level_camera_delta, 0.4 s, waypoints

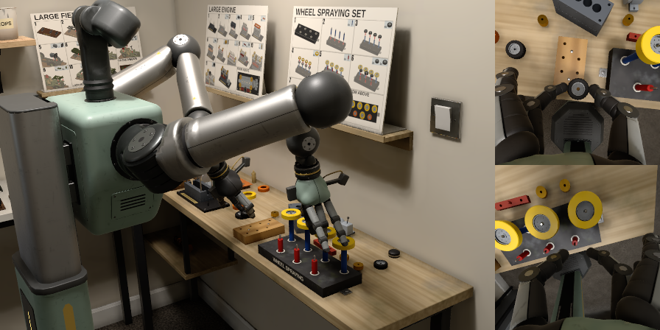R 138 580 1253, 13 99 2, 33 -2 -94, 26, tips 0 -23 144, 23 96 134, 0 21 146, -23 96 134. L -37 618 1504, 41 86 29, 54 2 -84, 32, tips 0 27 145, 23 -91 138, 0 -23 146, -23 -92 138. Base. Camera 718, -2 31 95, 100 5 0

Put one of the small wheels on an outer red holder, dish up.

R533460477500500500501t500500500i500506495m500500500r500506495 L544494421500521500485t500498499i500500500m500503500r500500500 B500500500
